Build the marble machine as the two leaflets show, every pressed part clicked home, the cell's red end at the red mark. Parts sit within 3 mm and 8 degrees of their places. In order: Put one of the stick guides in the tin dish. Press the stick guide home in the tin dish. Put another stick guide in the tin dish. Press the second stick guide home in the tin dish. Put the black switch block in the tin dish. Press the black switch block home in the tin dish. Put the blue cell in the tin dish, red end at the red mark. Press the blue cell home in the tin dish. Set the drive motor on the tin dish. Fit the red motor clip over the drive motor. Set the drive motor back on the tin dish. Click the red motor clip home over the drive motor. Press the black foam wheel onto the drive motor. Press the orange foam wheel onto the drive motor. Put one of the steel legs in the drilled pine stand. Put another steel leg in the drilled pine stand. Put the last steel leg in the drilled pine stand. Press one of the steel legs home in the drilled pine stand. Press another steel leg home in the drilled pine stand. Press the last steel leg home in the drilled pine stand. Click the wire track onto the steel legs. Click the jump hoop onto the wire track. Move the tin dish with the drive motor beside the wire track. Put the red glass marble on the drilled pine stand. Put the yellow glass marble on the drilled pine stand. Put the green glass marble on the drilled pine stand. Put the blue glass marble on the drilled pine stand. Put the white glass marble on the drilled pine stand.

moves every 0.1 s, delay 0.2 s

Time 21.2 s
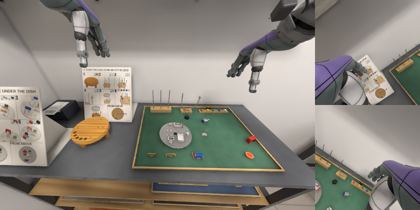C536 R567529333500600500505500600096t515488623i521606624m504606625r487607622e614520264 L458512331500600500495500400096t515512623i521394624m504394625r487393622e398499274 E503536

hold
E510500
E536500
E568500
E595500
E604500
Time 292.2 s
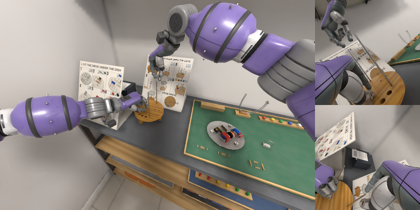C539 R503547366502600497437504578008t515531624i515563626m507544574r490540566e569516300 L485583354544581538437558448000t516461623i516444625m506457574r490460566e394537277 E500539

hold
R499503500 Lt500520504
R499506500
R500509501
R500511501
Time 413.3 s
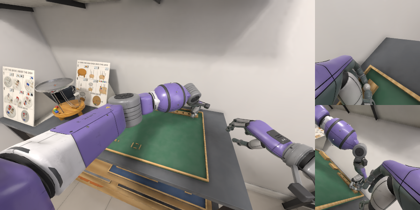C535 R572576317481579559475438575026t515526624i524567625m506568625r490540566e618547203 L557602374500600500438500422005t518468607i518439608m506457574r490459566e476547319 E526536

Lt500499498i500502498m500500498r500500498
L500500500m500500497r500500497
L500494500t500496499i500504499m500500497
L500488500m500500497r500500497
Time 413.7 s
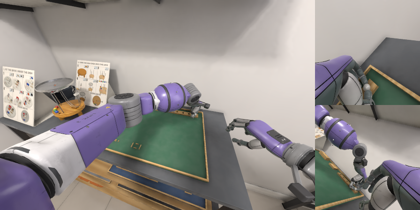C535 R572576317481579559475438575026t515526624i524567625m506568625r490540566e618547203 L557602374500600500438500422004t517468605i518440607m506457572r490459563e476547319 E526536

L500490500m500500497r500500497
Li501504499m500500497
Lt501496498m500500497r500500497
Li501505498m500500497
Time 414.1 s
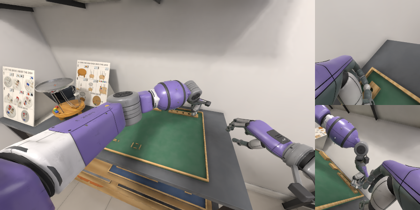C535 R572576317481579559475438574026t515526624i524567625m506568625r490540566e618547203 L557599374500600500438500422003t517467606i518441608m506456569r490459561e476546319 E526535

L499498500
L496490499m500499498r500499499
L491479499500499500500
L483464497500497499500
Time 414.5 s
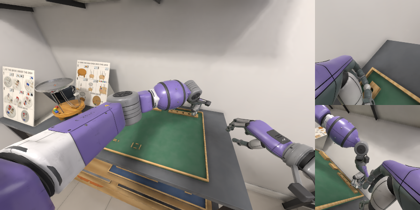C535 R572576317481579559475438575026t515526624i524567625m506568625r490540566e618547203 L556596374500600500438500422003t518467606i518441608m506456565r490459558e474545320 E526536

L474453494500496498500e466480510
L460458492500494498500e454481509
L448473489500492498500
L438488488500490497500
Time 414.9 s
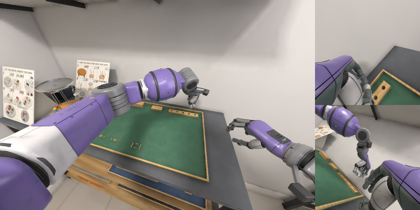C535 R572575317480578559475438574026t515526624i524567625m506568625r490540566e618546203 L545580371502600501443503418003t518467606i518441608m506455565r490458558e459538323 E526536

L431496486500489497500
L429500485500489497500
L429501485499489496500e432498477
L428501485499489496500e435494471
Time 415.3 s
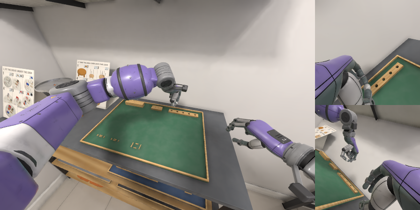C535 R572575317480578559475438574026t515526624i524567625m506568625r490540566e618546203 L514576365508600504458507409003t518467606i518441608m506455565r490458558e431539320 E526536

L427501485500489497500e436491464
L430501485500489497500
L429501485500489497500
L429501485500489496500
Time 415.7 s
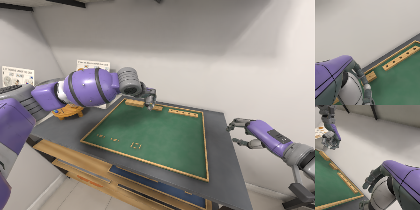C535 R572575317480578559475438574026t515526624i524567625m506568625r490540566e618546203 L486576359512599506473510404003t518467606i518441608m506455565r490458558e403535304 E526536

L430501485500489496500
L429500485500489497500
L431500486500489497500t500497499r499499499
L429501485500489496500e479480437
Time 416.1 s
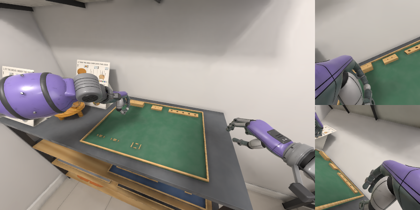C535 R572575317480578559475438574026t515526624i524567625m506568625r490540566e618546203 L452576352517598510492512401003t518467606i518441608m506455565r490458558e384527279 E526535

L431500485500490496500
L430500486500489497500
L432501485500489497500
L431503485500489496500
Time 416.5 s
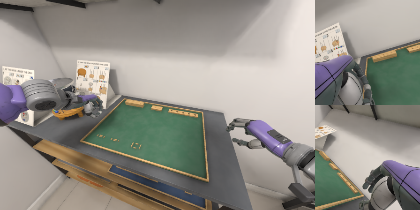C535 R572576317481578559475438574026t515526624i524567625m506568625r490540566e618546203 L422577346521597514509512401004t518467607i518441608m506455565r489457557e377518253 E526535

L428505486500489497500e503488466
L428506491501489497500e503493478
L431505498501490497500e501501489
L437506508500492498500e497514502
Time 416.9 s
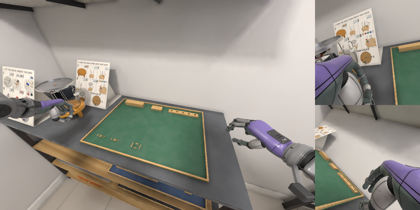C535 R572575317481578559475438574026t515526624i524567625m506568625r490540566e618546203 L395578341523596518523512404004t518467607i518441608m506455565r489457557e378513239 E526535

L447507516500495498500
L460508524501496499500
L470508528501497500500
L482506523500498500500
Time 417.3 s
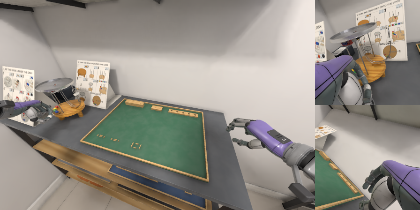C535 R572575317481579559475438575026t515526624i524567625m506568625r490540566e618546203 L369581349525594521533512407004t518467607i518441608m506455565r489457557e377521243 E526535

L489504516
L494502508
hold
hold
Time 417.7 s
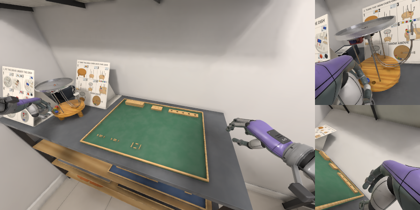C535 R572575317481579559475438575026t515526624i524567625m506568625r490540566e618546203 L365583354525594521534512407004t518467607i518441608m506455565r489457557e377525251 E526536

hold
L501501505
L502502511
L503505516
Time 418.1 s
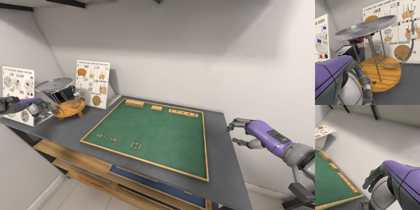C535 R572575317481579559475438574026t515526624i524567625m506568625r490540566e618546203 L365583355525594522534512407004t518467607i518441608m506455565r489457557e377525251 E526536

L503507519
L504510515
L503510508
L502508504
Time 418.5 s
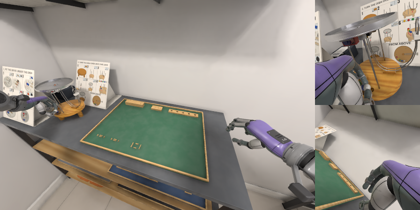C535 R572575317481579559475438575026t515526624i524567625m506568625r490540566e618546203 L366587362525595521534512407004t518467607i518441608m506455565r489457557e377526258 E526536

L501505501t499498499i500504498
L501502501t500499500i500501500
Lt500501500i500499500
Lt500501500i500499500
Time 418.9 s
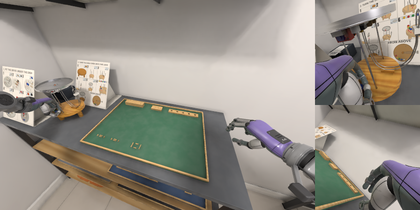C535 R572575317481579559475438575026t515526624i524567625m506568625r490540566e618546203 L367589363525594521534512407004t518468607i518441608m506455565r489457557e378527260 E526536

Lt500502500i500498500
Lt500503500i500498499
Lt500505501i499495500m500500501r500501501
Lt500504500m500501505r500501505
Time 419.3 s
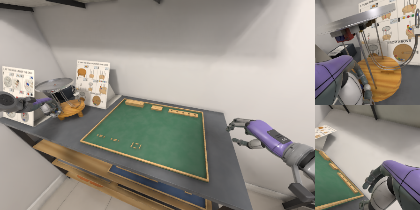C535 R572575317481579559475438575026t515526624i524567625m506568625r490540566e618546203 L367589363525595521534512407007t518470607i518439608m506455565r489457557e378527260 E526536

Li500497500m500500506r501502506
Lm500500506r500501506
Lt500499499m500500504r500501504
Lm500501503r500500503
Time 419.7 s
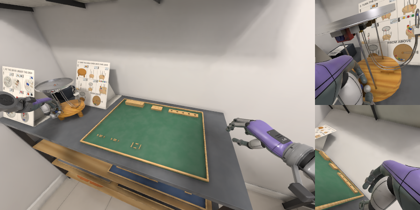C535 R572575317481579559475438575026t515526624i524567625m506568625r490540566e618546203 L367589363525595521534512407013t518473607i518434608m506456572r490460564e378527260 E526536

hold
Lm500500501
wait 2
L499496498
L497491496
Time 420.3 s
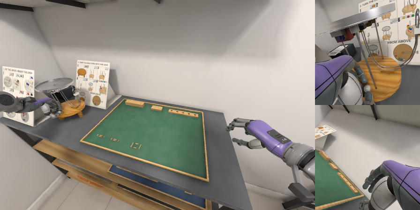C535 R572575317481579559475438575026t515526624i524567625m506568625r490540566e618546203 L367588363525595521534512407011t518472606i518434608m506457574r490459566e378527260 E526535

L496488491
L498489483
L508489468500501500500
L518489457500502501500
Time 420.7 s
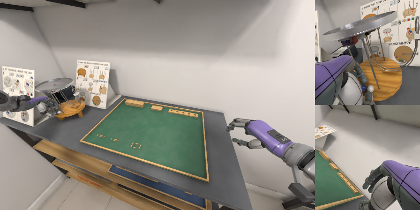C535 R572575317481579559475438575026t515526624i524567625m506568625r490540566e618546203 L366584359525594522535512407011t518472606i518434608m506457574r490459566e377525255 E526536

L522490460500502501500
L521493471500502500500e503488470
L513497486
hold
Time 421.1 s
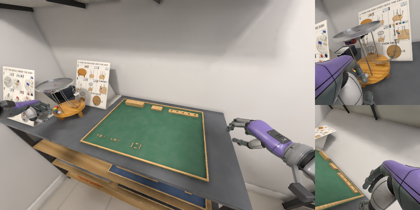C535 R572575317481578559475438574026t515526624i524567625m506568625r490540566e618546203 L375580343524595521532513406011t518472606i518434608m506457574r490459566e377517239 E526535

L501500500499501500500
hold
L500500500
L500500499t499503501i499497500
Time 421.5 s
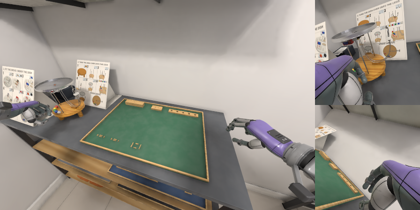C535 R572575317481579559475438575026t515526624i524567625m506568625r490540566e618546203 L375580342524595521531513406011t518472606i518434608m506457574r490459566e377517238 E526536

L499497495t499508501i499492500
L499493488i499492500
L499487477
L498481467t499502499
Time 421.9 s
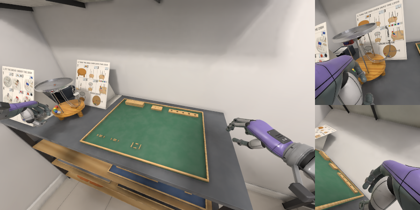C535 R572575317481579559475438575026t515526624i524567625m506568625r490540566e618546203 L375578340524595521531513406021t517479607i517428608m506456574r490459566e378517235 E526536

L498479464
L498480465
L499485473
L499490483
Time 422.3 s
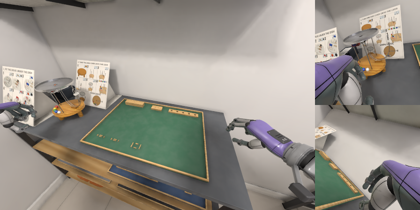C535 R572575317481579559475438574026t515526624i524567625m506568625r490540566e618546203 L374569324524595521531513406024t516480606i517426608m506456574r490459566e382515220 E526536

L499496493
L500499498
hold
hold
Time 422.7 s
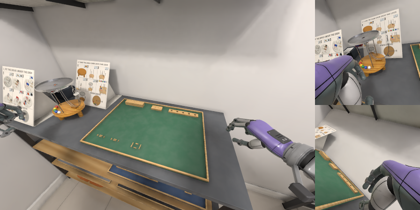C535 R572575317481579559475438575026t515526624i524567625m506568625r490540566e618546203 L374567320524595521531512406024t516480606i517426608m506456574r490459566e384515215 E526536

hold
hold
hold
hold
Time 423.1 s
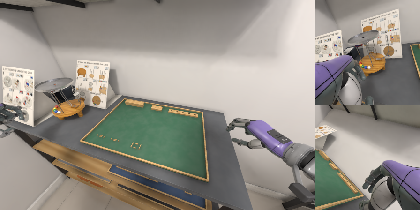C535 R572575317481579559475438575026t515526624i524567625m506568625r490540566e618546203 L374567320524595520531512406024t516480606i517426608m506456574r490459566e384515215 E526536

hold
hold
hold
hold
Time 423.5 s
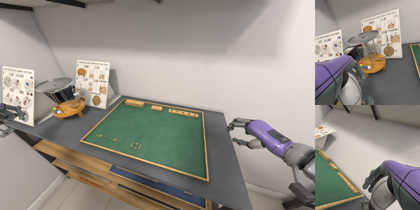C535 R572575317481579559475438575026t515526624i524567625m506568625r490540566e618546203 L374567320524595520531512406024t516480606i517426608m506456574r490459566e384515215 E526536

done
